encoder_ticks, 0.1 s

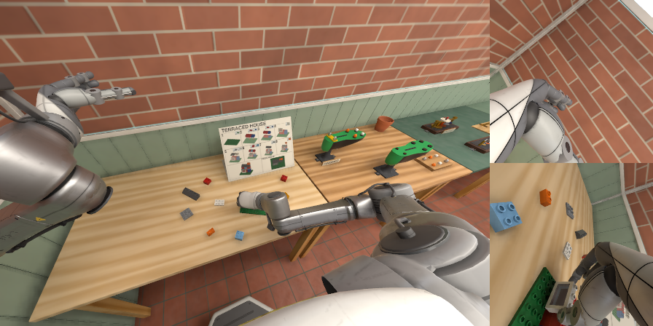R joints 25 57 -73 120 -13 -47 29, 523 -196 58, 51 -26 -82, 50 87 3, 27, tips 13 19 134, 16 76 135, 7 48 67, -11 47 60. L joints 52 48 -41 144 -4 -88 157, 590 114 599, 70 -71 2, -71 -70 -1, 104, tips 9 10 133, 25 -112 135, 6 -113 135, -11 -113 131. Torso joints 820. Camera 132 -30 723, 67 -26 -69, -36 -93 0
2329,2694,1217,3416,1904,1509,2382,27,13,19,134,16,76,135,7,48,67,-11,47,60,2643,2593,1577,3683,2006,1042,3829,104,9,10,133,25,-112,135,6,-113,135,-11,-113,131,820

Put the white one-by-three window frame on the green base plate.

2324,2689,1219,3407,1899,1516,2383,12,17,62,119,24,34,116,7,48,67,-11,47,60,2643,2593,1577,3683,2005,1042,3829,104,9,10,133,25,-112,135,6,-113,135,-11,-113,131,820
